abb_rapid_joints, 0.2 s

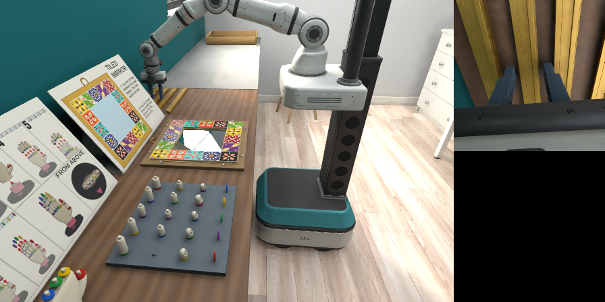R joints 1 67 59 0 54 89, 763 -13 23, 0 0 -100, -100 0 0, 36. Torso joints 505. Base. Camera 262 1230 502, 11 -84 -53, -99 -11 -3
MoveAbsJ [1.0,67.2,59.2,-0.1,53.7,89.1], vmax, fine, tool0;
g_MoveTo 35.9;
Set_torso [504.9];
Set_base [0.0,0.0,0.0];

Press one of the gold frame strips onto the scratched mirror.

MoveAbsJ [1.0,67.3,59.1,-0.2,53.7,89.1], vmax, fine, tool0;
g_MoveTo 13.9;
Set_base [-0.1,0.0,0.0];
